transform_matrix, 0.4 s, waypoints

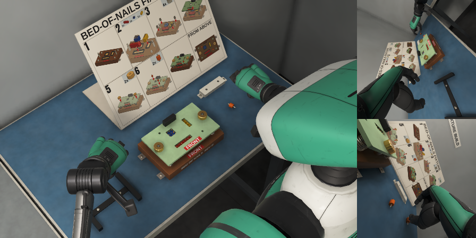R 437 -319 51, 50 -44 -75, 87 19 46, 17, tips 15 25 125, 15 69 126, 7 44 74, -10 41 66, -21 39 60. L 463 164 140, 44 1 -90, -17 98 -7, 46, tips 15 -17 124, 24 -78 126, 6 -78 126, -10 -40 66, -22 -39 60. Camera -102 498 1156, 42 -43 -80, -73 -68 -1
right matrix: 0.061 0.865 0.498 0.437 0.877 0.192 -0.441 -0.319 -0.477 0.463 -0.747 0.051; gripper: 0.017; thumb: 0.015 0.025 0.125; index: 0.015 0.069 0.126; middle: 0.007 0.044 0.074; ring: -0.010 0.041 0.066; little: -0.021 0.039 0.060
left matrix: -0.880 -0.170 0.444 0.463 -0.184 0.983 0.012 0.164 -0.438 -0.071 -0.896 0.140; gripper: 0.046; thumb: 0.015 -0.017 0.124; index: 0.024 -0.078 0.126; middle: 0.006 -0.078 0.126; ring: -0.010 -0.040 0.066; little: -0.022 -0.039 0.060

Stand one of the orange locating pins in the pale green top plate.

right matrix: -0.258 0.699 0.667 0.439 0.719 0.599 -0.351 -0.333 -0.645 0.389 -0.658 0.050; thumb: 0.015 0.024 0.125; middle: 0.007 0.044 0.073
left matrix: -0.880 -0.171 0.444 0.462 -0.184 0.983 0.013 0.164 -0.438 -0.070 -0.896 0.140; thumb: 0.014 -0.016 0.125; ring: -0.010 -0.040 0.065
